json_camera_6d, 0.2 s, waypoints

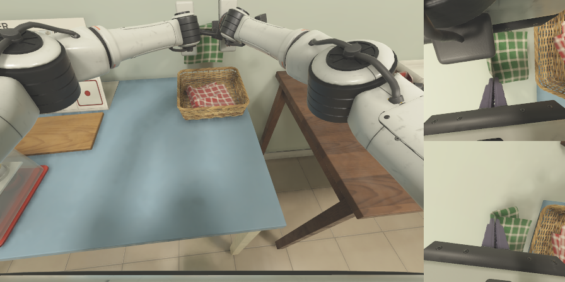R 32 -415 648, -10 -54 84, 4 84 54, 3. L -84 -394 632, -9 -54 84, 4 84 54, 3. Base. Head 0 52. Camera 1297, 0 -62 -79
{"right": {"position": [0.032, -0.415, 0.648], "rotation": [0.995, -0.083, 0.062, 0.036, 0.838, 0.544], "gripper": 0.003}, "left": {"position": [-0.084, -0.394, 0.632], "rotation": [0.995, -0.080, 0.059, 0.036, 0.841, 0.540], "gripper": 0.003}, "base": [0.000, 0.000, 0.000], "head": [-0.001, 0.908]}

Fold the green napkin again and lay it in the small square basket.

{"right": {"position": [0.031, -0.402, 0.662], "rotation": [0.995, -0.083, 0.063, 0.036, 0.838, 0.545], "gripper": 0.000}, "left": {"position": [-0.085, -0.382, 0.645], "rotation": [0.995, -0.081, 0.059, 0.036, 0.839, 0.543], "gripper": 0.000}, "base": [0.000, 0.000, 0.000], "head": [-0.003, 0.908]}
